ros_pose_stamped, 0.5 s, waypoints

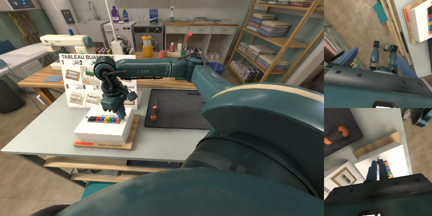R 443 -172 120, 0 1 -100, -51 86 1, 8. L 341 161 326, 0 0 -100, 0 -100 0, 110. Base. Head -45 44. Camera 87 -58 486, 51 -51 -70, -71 -71 0
right_pose: {position: {x: 0.4426, y: -0.1718, z: 0.1204}, orientation: {x: -0.266, y: 0.964, z: 0.004, w: 0.000}}
right_gripper: {position: 0.0080}
left_pose: {position: {x: 0.3412, y: 0.1608, z: 0.3264}, orientation: {x: 1.000, y: 0.000, z: 0.000, w: 0.000}}
left_gripper: {position: 0.1100}
base: {forward: 0.0000, left: 0.0000, turn_left: 0.000}
head: {pan: -0.787, tilt: 0.772}

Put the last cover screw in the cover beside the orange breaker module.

right_pose: {position: {x: 0.4426, y: -0.1710, z: 0.1106}, orientation: {x: -0.265, y: 0.964, z: 0.004, w: 0.001}}
right_gripper: {position: 0.0000}
left_pose: {position: {x: 0.3414, y: 0.1608, z: 0.3263}, orientation: {x: 1.000, y: 0.000, z: 0.000, w: 0.000}}
